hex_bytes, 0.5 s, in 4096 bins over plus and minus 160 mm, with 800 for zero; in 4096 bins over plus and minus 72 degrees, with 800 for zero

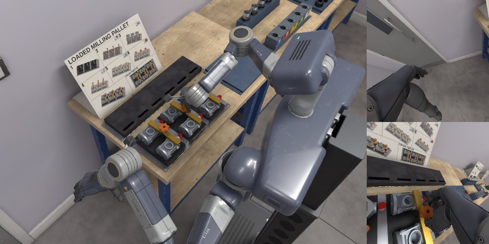R 46 1116 890, -1 100 0, -13 0 99, 25, tips 4 27 123, 25 66 124, 6 68 125, -10 42 56, -22 42 51. L -212 944 412, 7 99 -13, 97 -10 -24, 96, tips 15 12 123, 21 -106 124, 4 -106 125, -13 -107 122, -28 -104 102. Base. Camera 1215, 3 81 59, 100 -3 0

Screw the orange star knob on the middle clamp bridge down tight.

7FA8097F97FB801855E487F17BC84680F8288207FF82881C80680D7F38008008008018027FF800800800000800800800800800800800800800800800800800800800800800800
